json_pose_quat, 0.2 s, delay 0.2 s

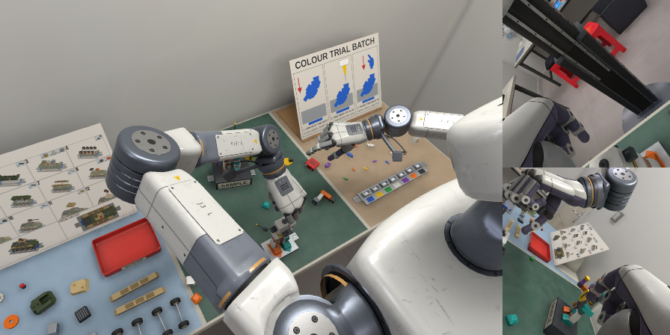R 474 -190 210, 30 41 -86, 24 84 48, 47, tips 15 4 125, 15 90 125, 6 43 74, -10 40 66, -22 39 60. L 363 10 190, -2 -17 -99, 100 3 -3, 27, tips 15 -18 124, 15 -76 125, 7 -44 74, -10 -40 66, -21 -39 59. Base. Camera 40 340 960, 51 -34 -79, -50 -87 5
{"right": {"position": [0.474, -0.190, 0.210], "rotation": [0.117, 0.156, 0.952, 0.234], "gripper": 0.047, "thumb": [0.015, 0.004, 0.125], "index": [0.015, 0.090, 0.125], "middle": [0.006, 0.043, 0.074], "ring": [-0.010, 0.040, 0.066], "little": [-0.022, 0.039, 0.060]}, "left": {"position": [0.363, 0.010, 0.190], "rotation": [0.051, 0.693, 0.716, -0.070], "gripper": 0.027, "thumb": [0.015, -0.018, 0.124], "index": [0.015, -0.076, 0.125], "middle": [0.007, -0.044, 0.074], "ring": [-0.010, -0.040, 0.066], "little": [-0.021, -0.039, 0.059]}, "base": [0.000, 0.000, 0.000]}

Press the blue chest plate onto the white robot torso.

{"right": {"position": [0.488, -0.173, 0.171], "rotation": [0.245, 0.203, 0.907, 0.276], "gripper": 0.039, "thumb": [0.015, 0.013, 0.124], "index": [0.015, 0.083, 0.126], "middle": [0.006, 0.044, 0.073], "ring": [-0.010, 0.041, 0.065], "little": [-0.021, 0.039, 0.059]}, "left": {"position": [0.367, 0.042, 0.206], "rotation": [0.038, 0.582, 0.809, -0.070], "middle": [0.007, -0.044, 0.073]}}
